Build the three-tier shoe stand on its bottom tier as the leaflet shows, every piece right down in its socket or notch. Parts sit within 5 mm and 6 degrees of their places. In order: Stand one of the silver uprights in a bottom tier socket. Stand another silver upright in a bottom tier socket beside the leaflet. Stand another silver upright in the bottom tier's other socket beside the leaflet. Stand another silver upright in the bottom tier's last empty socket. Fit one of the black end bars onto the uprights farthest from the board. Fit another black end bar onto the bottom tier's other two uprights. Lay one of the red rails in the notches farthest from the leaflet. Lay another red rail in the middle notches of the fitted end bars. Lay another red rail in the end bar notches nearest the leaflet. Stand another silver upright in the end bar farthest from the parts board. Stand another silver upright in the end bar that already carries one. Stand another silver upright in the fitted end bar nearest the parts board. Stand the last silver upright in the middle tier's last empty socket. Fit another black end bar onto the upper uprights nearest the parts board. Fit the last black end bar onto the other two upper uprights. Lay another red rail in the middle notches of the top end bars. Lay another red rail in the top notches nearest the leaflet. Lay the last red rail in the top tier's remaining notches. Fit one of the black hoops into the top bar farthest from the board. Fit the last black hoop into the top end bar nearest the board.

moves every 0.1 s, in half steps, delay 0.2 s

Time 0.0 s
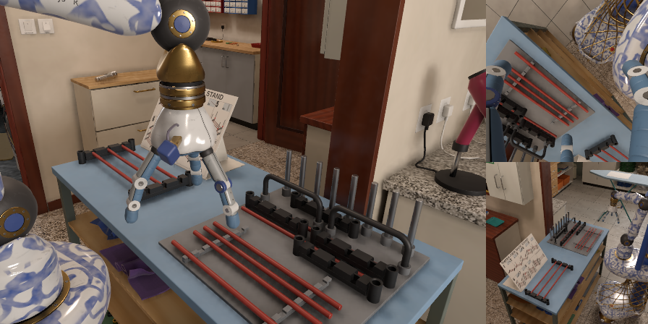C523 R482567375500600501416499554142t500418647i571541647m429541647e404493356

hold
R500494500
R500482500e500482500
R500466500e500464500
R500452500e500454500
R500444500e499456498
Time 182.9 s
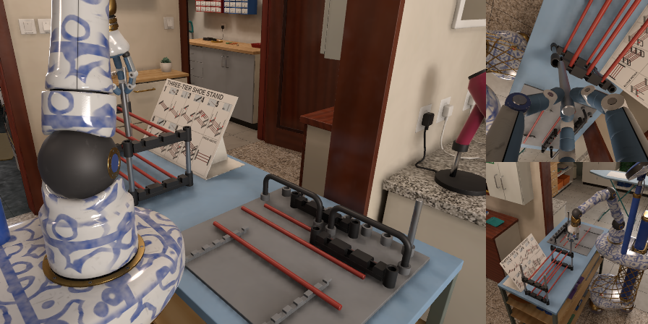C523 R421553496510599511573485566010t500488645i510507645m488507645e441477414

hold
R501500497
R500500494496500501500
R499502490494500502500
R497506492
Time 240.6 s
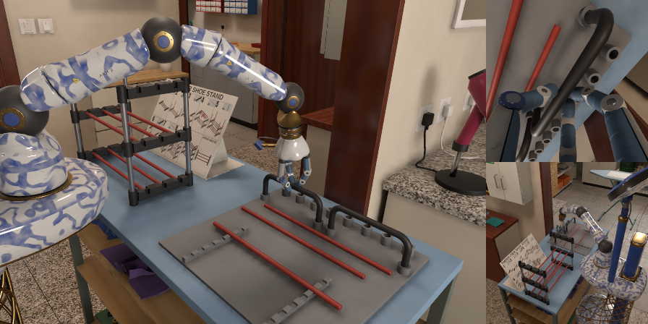C523 R538614488513598513573482566014t500478648i511508647m492507648e459519462

Rt500517492i484489489m515488488
Rt500516493i485490490
R500496500m514489490
R500492500
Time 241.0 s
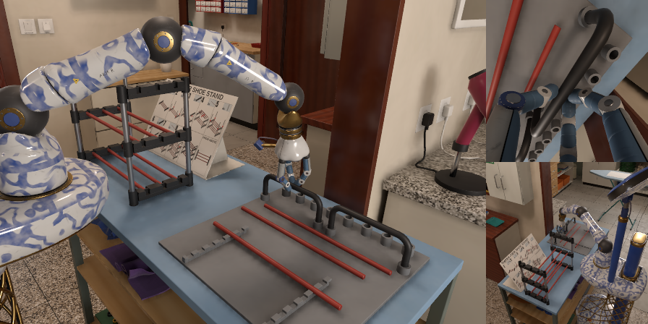C523 R538614488513598513573482566009t500479647i507506645m495506646e459519462

R500488500
R500488500
hold
hold
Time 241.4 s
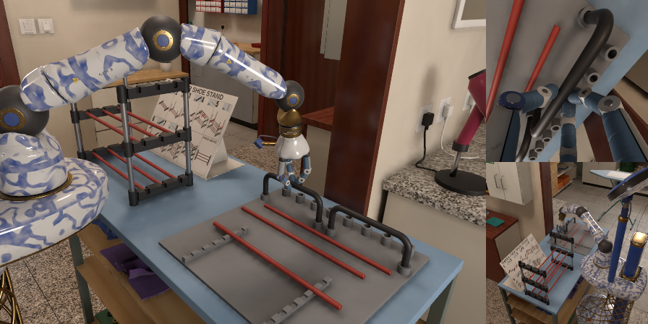C523 R538612488513598513573482566009t500479647i507506645m495506646e458518462

hold
R496492501497498497500
R495488504494498496500
R492486507494500496500
R494490506492500496500
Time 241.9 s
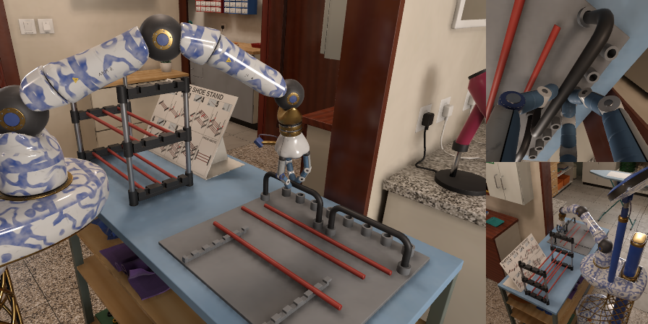C523 R538611488513598513573482566009t500479647i507506645m495506646e458517462

R494490506492498494500
R497490510494494494500
R505494513497484497500
R512500515498474501500
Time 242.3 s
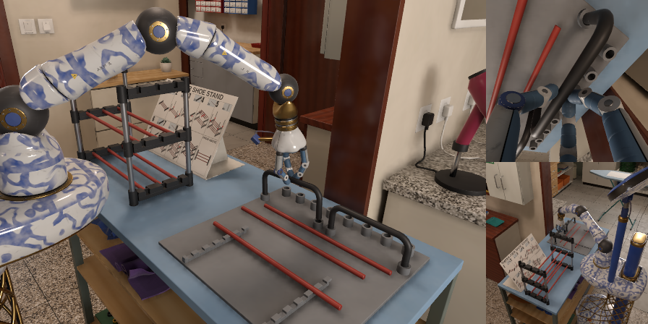C523 R537609489517598508571483568009t500479647i507506645m495506646e455514465

R517508511501476504500
R515510505506482506500
R513512500507490508500
R509512497507496508500
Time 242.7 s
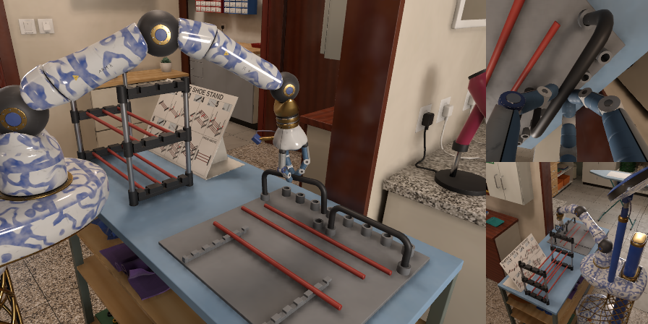C523 R539609492516598509561483577009t500479647i507506645m495506646e457517465

R505514496505500507500
R502514495504500505500
R503510497
hold
